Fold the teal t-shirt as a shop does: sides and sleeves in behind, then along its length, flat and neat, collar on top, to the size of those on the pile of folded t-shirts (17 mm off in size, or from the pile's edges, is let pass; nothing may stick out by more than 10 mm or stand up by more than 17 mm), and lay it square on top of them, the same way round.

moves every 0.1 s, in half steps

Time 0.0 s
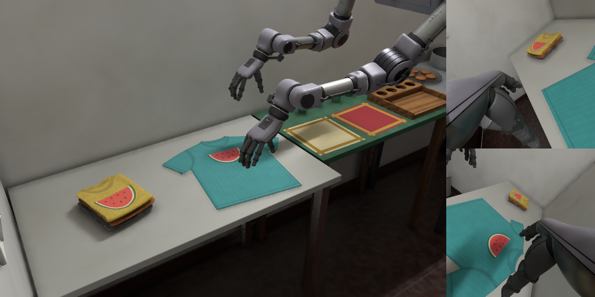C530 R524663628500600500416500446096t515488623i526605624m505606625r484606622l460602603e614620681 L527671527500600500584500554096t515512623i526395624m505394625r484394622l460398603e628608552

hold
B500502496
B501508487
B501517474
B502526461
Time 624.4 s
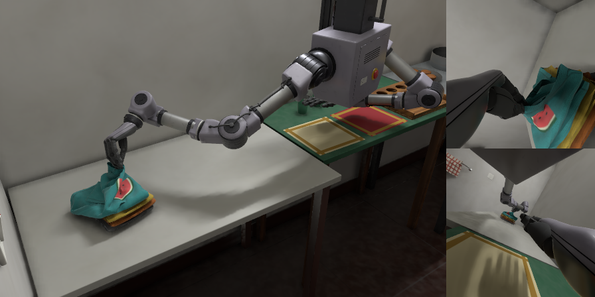C530 R603704655453580461425441470029t555604574i530643597m505654602r480644598l456622585e712675648 L414681530514581442588517544000t513457625i521448626m505454625r489453622l472452609e507664552

L520506501502486506500
L520508501502486506500
L518508501502486506500
L518510501504486506500
L518510501505486508500
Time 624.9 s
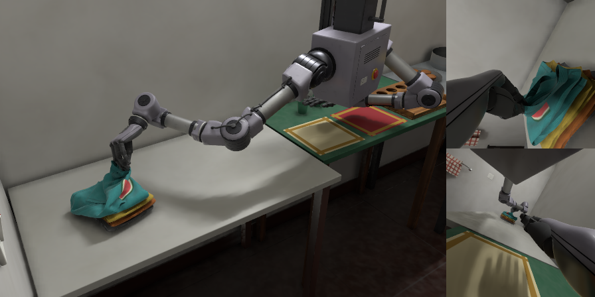C530 R603704655453580461425441470029t555604574i530643597m505654602r480644598l456622585e712675648 L419684530516583447581520555000t513457625i521448626m505454625r489453622l472452609e509664549

L518510501502488506500
L516512501502488506500
L516514501502490504500
L514514503502492504500
L514514501502494504500
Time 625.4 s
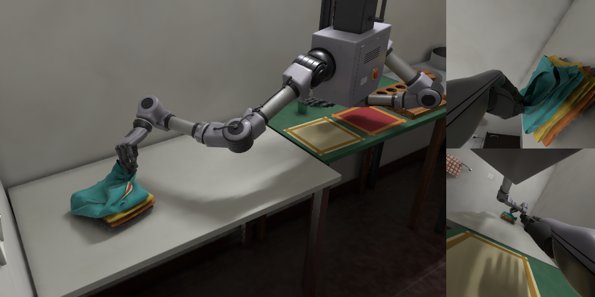C530 R603704655453580461425441470029t555604574i530643597m505654602r480644598l456622585e712675648 L423687531516585450575523563000t513457625i521449626m505454625r489453622l472452609e511664546

L512514501502494504500
L510514501502494502500
L508514501502494502500
L506508500
hold
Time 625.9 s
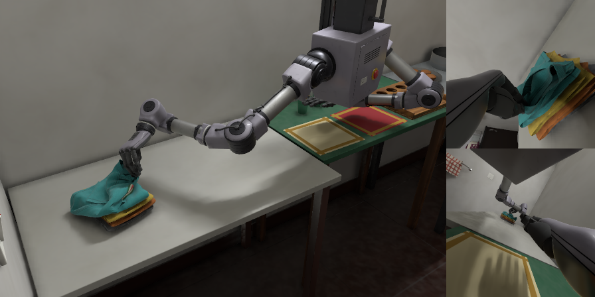C530 R603704655453580461425441470029t555604574i530643597m505654602r480644598l456622585e712675648 L426690531516586451571524566000t513457625i521449626m505454625r489453622l472452609e513664544

hold
hold
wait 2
L502500502
Lt506469483i498519491m500505496r500496500l499496501
L502500504t503493495i500502498m500492499r499486502l498490501
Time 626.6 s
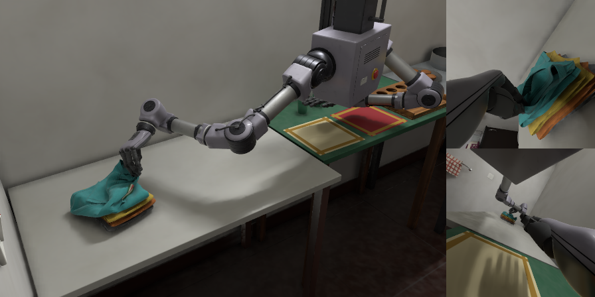C530 R603704655453580461425441470029t555604574i530643597m505654602r480644598l456622585e712675648 L426690531516586451572524566000t513457625i521448626m505453625r489453622l471451609e513663544

L504502504t502515500i501492498m500485500r498483501l496482501
L504502506t502520501i502484500m500483501r498482501l497487500
L506500504t502521501i502483499m500486501r499490498
L504500504t501510500i501489500m500492500l499495499
L504498504t500501500i500497500l499496499
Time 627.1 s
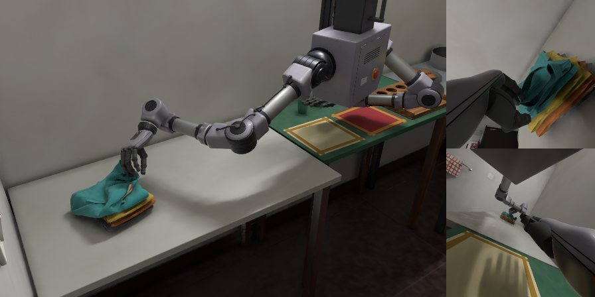C530 R603704655453580461425441470029t555604574i530643597m505654602r480644598l456622585e712675648 L427690532516586451572524566030t515477624i523430625m505433625r487432622l468434610e514663543

L502498502i500501501
L500496500
L500492500498500498500i500501500
L500486500498500496500
L498482500498500494500
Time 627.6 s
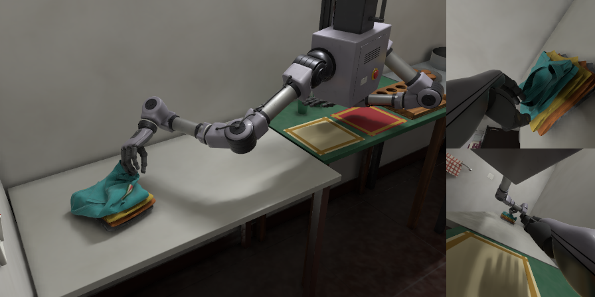C530 R603704655453580461425441470029t555604574i530643597m505654602r480644598l456622585e712675648 L427688533517585450572523566028t515475625i522432626m505432625r487432621l467431609e513663543

L498482500497500492500
L498484502495500490500
L500482500495498490500
L498484500495498492500
L498486500495500492500
